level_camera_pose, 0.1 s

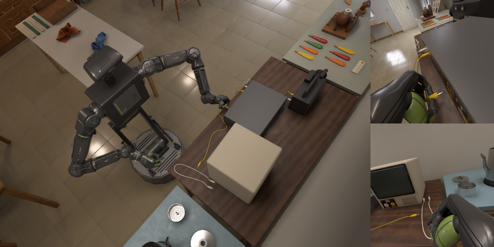R -329 1350 515, 69 64 35, 54 -13 -83, 0, tips 21 44 80, 17 48 124, 6 44 75, -10 41 66, -22 39 60. L 91 1472 918, 26 94 -22, -64 0 -77, 0, tips 17 -37 105, 19 -57 108, 7 -45 63, -10 -43 56, -22 -42 50. Base. Camera 1501, -12 87 48, 99 14 0
R418837379569564535554487417000t500500500i500500500m500500500r500500500l500500500 L523868479526594478436500423000t500500500i500500500m500500500r500500500l500500500 B500500500

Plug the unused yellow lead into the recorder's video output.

Ri499500500l500500501 L523868478525594478436499423000t504475482i506525480
